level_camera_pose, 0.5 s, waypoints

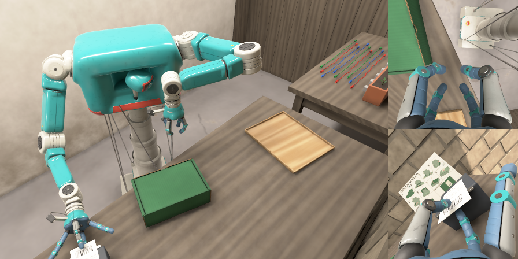R -362 822 360, 47 3 -88, -2 100 2, 15, tips 0 -14 123, 94 0 111, 0 15 123, -94 0 110. L -90 715 791, -1 100 0, -90 -1 44, 39, tips 0 27 123, 26 0 123, 0 -26 123, -26 0 123. Base. Camera 1676, -1 67 74, 100 2 0
R409706340547503412498600502015t500500500i500500500m500500500r500500500 L477679448499600500410499544039t500500500i500500500m500500500r500500500 B500500500

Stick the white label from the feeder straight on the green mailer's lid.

R409706340547503412498600502000t500510500i503500498m500490500r497500498 Lt500499500
